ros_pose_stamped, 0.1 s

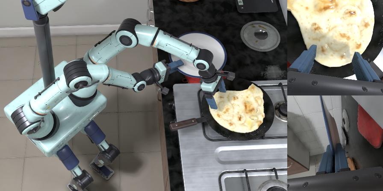R 220 453 163, 29 95 -12, -3 -11 -99, 8. L 455 415 181, 43 10 -90, 23 -97 0, 82. Camera 788 -464 1617, -34 40 -85, 75 67 2
right_pose: {position: {x: 0.2205, y: 0.4528, z: 0.1627}, orientation: {x: -0.740, y: 0.109, z: -0.097, w: 0.657}}
right_gripper: {position: 0.0084}
left_pose: {position: {x: 0.4546, y: 0.4150, z: 0.1807}, orientation: {x: -0.968, y: -0.112, z: -0.225, w: 0.027}}
left_gripper: {position: 0.0824}

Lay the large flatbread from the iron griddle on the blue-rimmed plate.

right_pose: {position: {x: 0.2204, y: 0.4529, z: 0.1629}, orientation: {x: -0.733, y: 0.108, z: -0.098, w: 0.665}}
right_gripper: {position: 0.0000}
left_pose: {position: {x: 0.4569, y: 0.4183, z: 0.1651}, orientation: {x: -0.969, y: -0.112, z: -0.217, w: 0.024}}
